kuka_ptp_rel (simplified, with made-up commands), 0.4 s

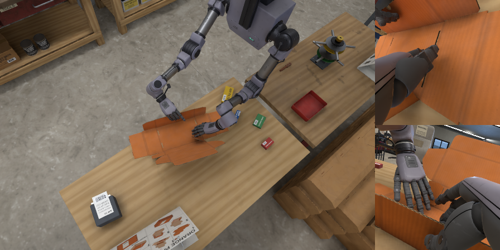R joints 51 -8 39 58 -86 -64, 602 21 868, -26 46 -85, 29 88 38, 34, tips 15 29 125, 26 102 126, 5 54 126, -11 53 122, -30 55 110. L joints 16 -1 97 18 -88 -63, 532 228 805, 12 24 -96, -48 86 16, 29, tips 56 -104 74, 30 -143 97, 5 -153 102, -20 -145 97, -44 -122 86. Torso joints 440. Base. Camera 1093 516 2190, -33 -28 -90, -72 69 5

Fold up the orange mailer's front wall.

R: PTP_REL {A1 0.11, A2 -0.03, A3 -0.21, A4 0.01, A5 0.09, A6 -0.08}
R: GRIP(25.8)
R: SET_thumb({thumb_x 0.1, thumb_y 5.8, thumb_z 0.0})
L: PTP_REL {A1 0.02, A2 0.27, A3 1.36, A4 0.63, A5 -0.94, A6 1.54}
L: GRIP(21.9)
L: SET_index({index_x -1.0, index_y -0.5, index_z 0.2})
L: SET_middle({middle_x 0.0, middle_y 0.9, middle_z 0.5})
L: SET_little({little_x -0.6, little_y -1.5, little_z -3.3})
